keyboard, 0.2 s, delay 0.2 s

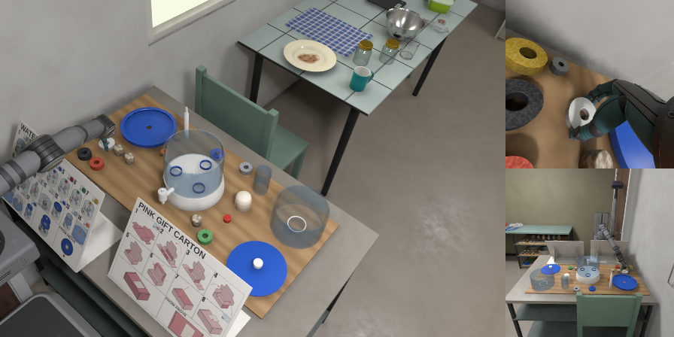R -418 1293 1210, 0 100 0, -20 0 98, 54, tips 12 1 105, 20 68 105, 6 69 104. Base. Camera 1317, 9 75 66, 99 -11 0

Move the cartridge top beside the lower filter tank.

> r21 s2 x14
